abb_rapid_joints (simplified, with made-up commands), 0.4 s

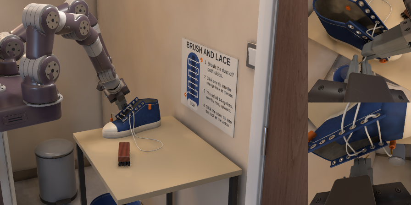R joints -27 9 86 54 145 9 -18, 488 47 111, 51 35 -78, -86 23 -45, 1. L joints 2 60 3 98 72 37 -148, 497 77 86, 10 -57 -82, -98 -18 1, 11. Torso joints 792. Base. Camera -353 -1557 782, 50 80 -35, 85 -53 -1
T_ROB_R: MoveAbsJ [-26.7,9.4,86.0,53.7,144.7,8.8,-18.5], v10, fine, tool0;
T_ROB_R: g_MoveTo 1.0;
T_ROB_L: MoveAbsJ [2.1,60.2,3.0,98.2,71.8,37.1,-147.6], v10, fine, tool0;
T_ROB_L: g_MoveTo 10.9;
Set_torso [791.6];
Set_base [0.0,0.0,0.0];

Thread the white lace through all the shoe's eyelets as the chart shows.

T_ROB_R: MoveAbsJ [-26.7,9.4,86.0,53.7,144.7,8.8,-18.4], v10, fine, tool0;
T_ROB_R: g_MoveTo 0.0;
T_ROB_L: MoveAbsJ [2.1,60.2,2.9,98.2,71.6,37.2,-147.5], v10, fine, tool0;
T_ROB_L: g_MoveTo 0.0;
Set_base [0.1,0.2,0.0];
